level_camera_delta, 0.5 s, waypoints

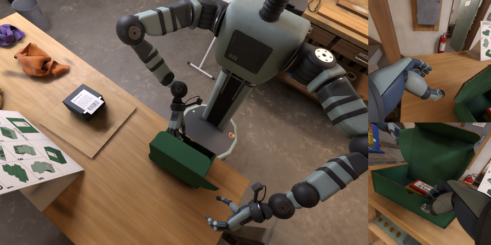R 76 748 304, 38 81 -44, -51 -21 -83, 12, tips 13 27 104, 17 53 105, 4 51 105, -11 50 102. L 173 662 18, -67 62 41, 53 0 85, 57, tips 13 -4 104, 18 -74 105, 4 -74 105, -10 -75 102. Base. Camera 805, 10 89 44, 99 -11 0

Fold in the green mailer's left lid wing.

R500501501500500500494t500499500i500494500m500491500r500492500 L472499508500500500501t500500500i500500500m500500500r500499500 B500500500
